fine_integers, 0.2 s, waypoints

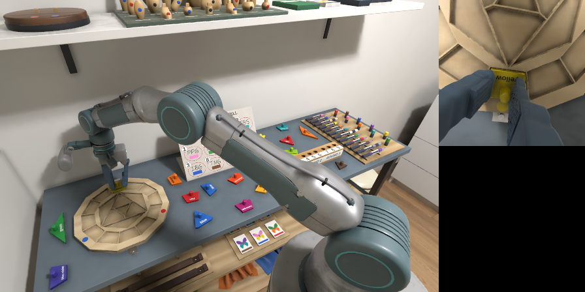R 738 151 850, -7 8 -99, 50 86 3, 22. Base. Camera 68 364 1467, 53 -61 -59, -75 -66 1
73819,15078,85015,-7952,-29448,-882,2202,0,0,0

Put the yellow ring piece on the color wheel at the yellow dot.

73810,15115,85826,-7940,-29433,-895,2202,6,9,0
